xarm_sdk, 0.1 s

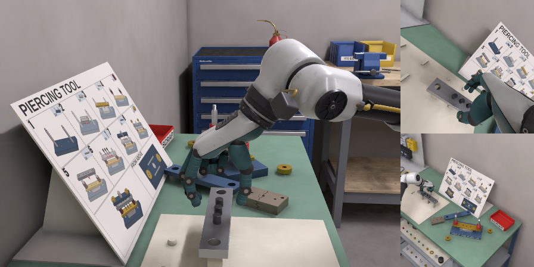R 754 -272 971, 0 0 -100, 86 -51 0, 53, tips 15 12 125, 23 81 125, 6 81 126, -10 40 66, -21 39 60. Base. Camera 1011 234 1263, -39 -87 -31, -91 42 -2
arm.set_servo_cartesian([753.7, -272.0, 971.1, -179.8, 0.2, 59.6])
arm.set_gripper_position(473)
arm.move_thumb(14.6, 12.4, 124.5)
arm.move_index(23.3, 80.8, 124.9)
arm.move_middle(6.0, 80.8, 125.6)
arm.move_ring(-9.8, 39.8, 65.8)
arm.move_little(-21.5, 39.2, 59.6)
base.move(0.0, 0.0, 0.0)

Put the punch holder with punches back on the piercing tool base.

arm.set_servo_cartesian([752.9, -272.0, 970.0, -179.8, 0.3, 59.7])
arm.set_gripper_position(474)
arm.move_thumb(14.6, 12.1, 124.5)
arm.move_index(23.4, 81.6, 125.4)
arm.move_middle(6.0, 81.3, 125.6)
arm.move_ring(-9.8, 39.9, 66.0)
arm.move_little(-21.1, 39.3, 59.2)
